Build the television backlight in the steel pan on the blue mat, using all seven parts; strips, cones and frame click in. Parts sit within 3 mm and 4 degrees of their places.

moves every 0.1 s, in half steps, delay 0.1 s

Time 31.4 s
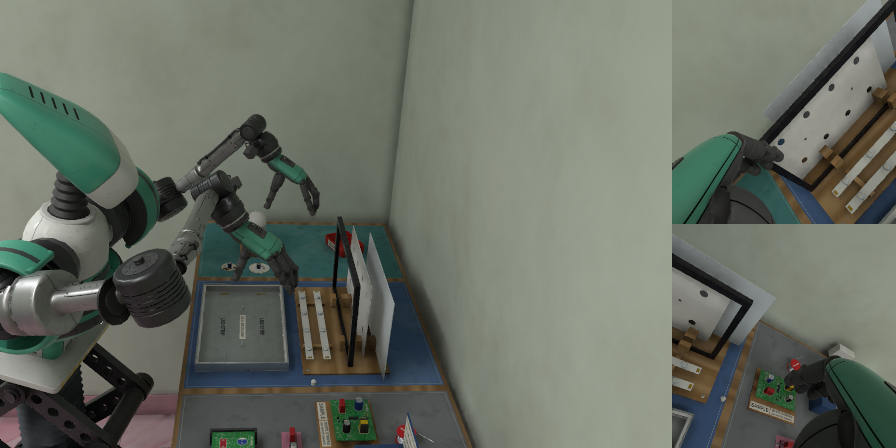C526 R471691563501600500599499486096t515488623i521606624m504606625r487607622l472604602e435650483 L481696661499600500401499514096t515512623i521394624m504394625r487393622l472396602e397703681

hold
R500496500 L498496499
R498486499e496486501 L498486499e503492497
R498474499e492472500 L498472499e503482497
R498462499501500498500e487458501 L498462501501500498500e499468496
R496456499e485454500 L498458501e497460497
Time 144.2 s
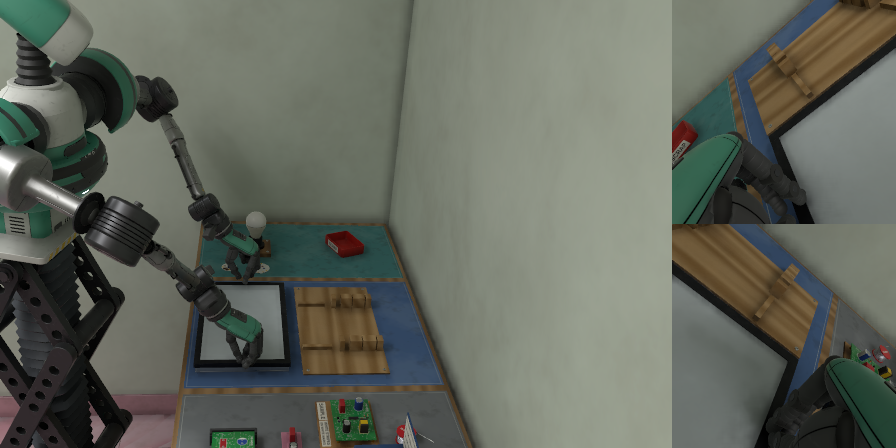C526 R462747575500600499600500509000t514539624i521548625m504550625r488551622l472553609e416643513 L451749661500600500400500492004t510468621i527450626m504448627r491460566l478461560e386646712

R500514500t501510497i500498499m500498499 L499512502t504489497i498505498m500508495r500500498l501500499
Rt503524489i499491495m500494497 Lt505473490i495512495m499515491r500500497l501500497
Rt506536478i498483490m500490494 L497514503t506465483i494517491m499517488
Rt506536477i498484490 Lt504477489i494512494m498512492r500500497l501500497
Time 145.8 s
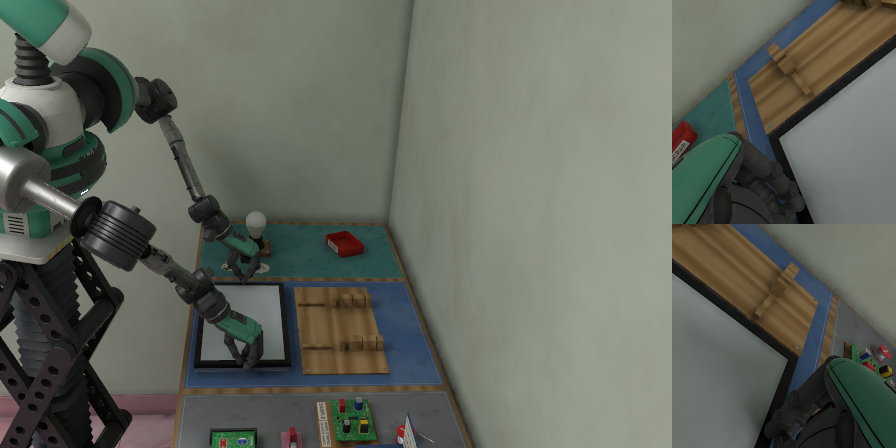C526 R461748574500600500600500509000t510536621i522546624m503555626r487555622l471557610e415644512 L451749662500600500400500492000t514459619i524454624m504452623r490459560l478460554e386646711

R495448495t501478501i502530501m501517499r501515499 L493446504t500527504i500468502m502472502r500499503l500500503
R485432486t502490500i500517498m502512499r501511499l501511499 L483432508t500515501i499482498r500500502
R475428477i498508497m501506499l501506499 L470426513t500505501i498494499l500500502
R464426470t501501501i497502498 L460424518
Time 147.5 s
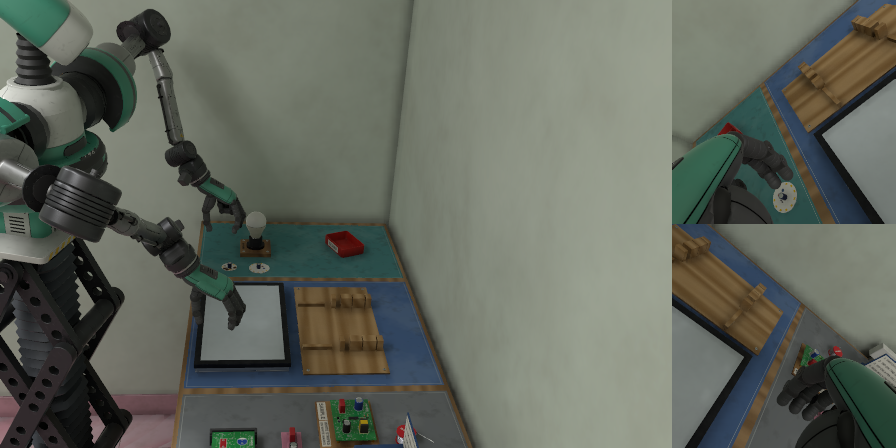C526 R447715564500600499600500509050t515514625i521579625m504580625r488580622l472582609e408621491 L435716670499600500400499492050t515485625i523421626m506420626r490460566l479461560e382602714

hold
hold
hold
hold
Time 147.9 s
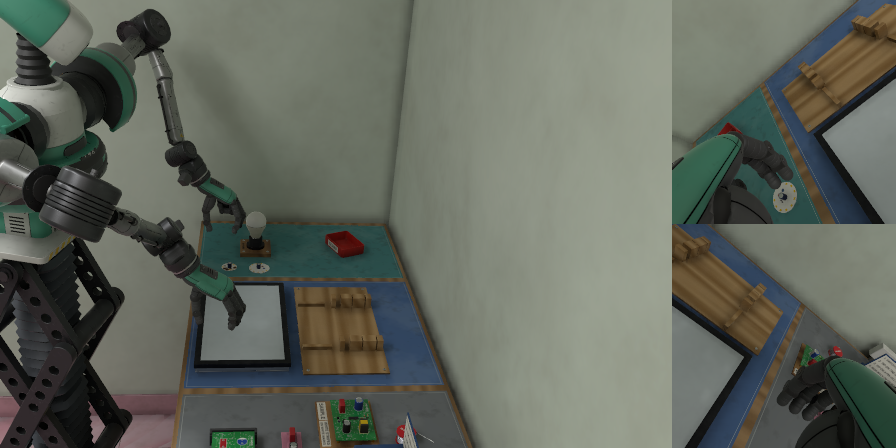C526 R447715564500600499600500509050t515514625i521579625m504580625r488580622l472582609e408621491 L435716670499600500400499492050t515485625i523421626m506420626r490460566l479461560e382602714

hold
hold
hold
hold
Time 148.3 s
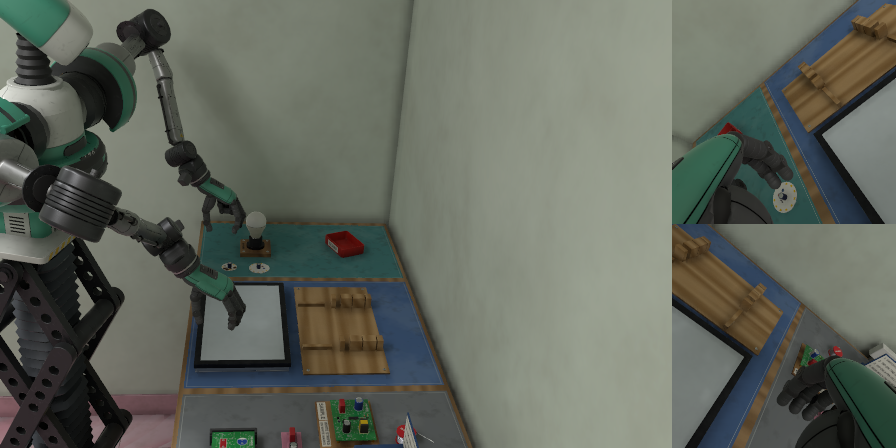C526 R447715564500600499600500509050t515514625i521579625m504580625r488580622l472582609e408621491 L435716670499600500400499492050t515485625i523421626m506420626r490460566l479461560e382602714

done
